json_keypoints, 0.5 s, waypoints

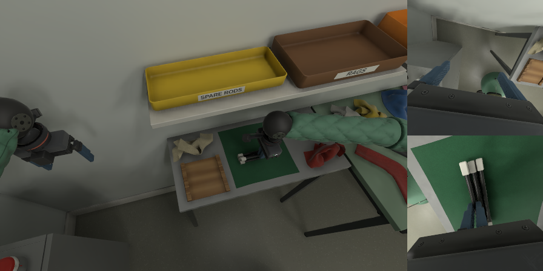R 704 -73 44, 0 0 -100, 100 3 0, 6. L 728 562 239, 0 0 -100, 0 -100 0, 110. Base. Camera 417 211 748, 52 -9 -85, -21 -98 -3
{"right": {"points": [704.5, -73.5, 164.2, 691.2, -73.8, 44.2, 717.5, -73.1, 44.2]}, "left": {"points": [728.6, 562.7, 359.1, 728.4, 497.5, 239.3, 728.4, 627.5, 239.0]}, "base": [0.0, 0.0, 0.000]}

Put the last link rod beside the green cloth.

{"right": {"points": [703.9, -74.0, 155.3, 693.6, -74.2, 35.3, 714.0, -73.7, 35.3]}, "left": {"points": [728.4, 562.3, 358.9, 728.3, 497.3, 239.0, 728.3, 627.3, 238.9]}, "base": [-0.1, 0.0, 0.000]}
